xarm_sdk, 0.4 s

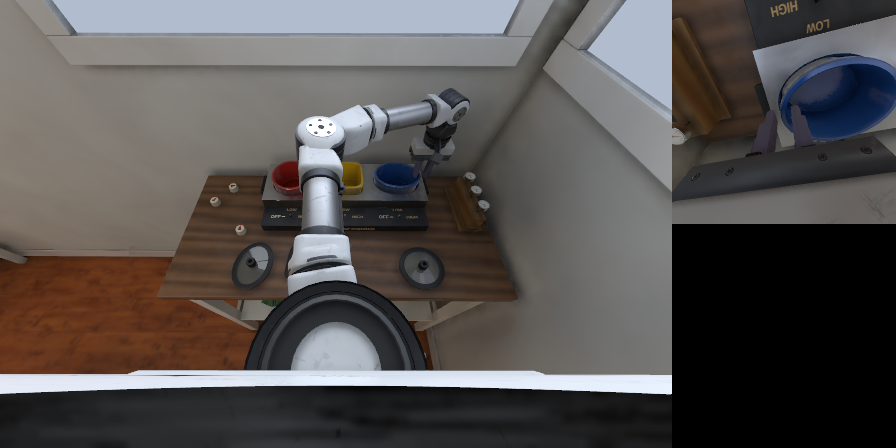R 785 -277 919, 1 2 -100, -1 100 2, 21. Base. Head 0 57. Camera 240 0 1454, 54 0 -84, 0 -100 0
arm.set_servo_cartesian([785.4, -276.7, 918.6, 179.1, 0.4, -179.3])
arm.set_gripper_position(162)
base.move(0.0, 0.0, 0.0)
head.move(0.0, 57.1)

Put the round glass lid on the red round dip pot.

arm.set_servo_cartesian([707.9, -270.5, 935.0, 179.4, 0.4, -179.3])
arm.set_gripper_position(262)
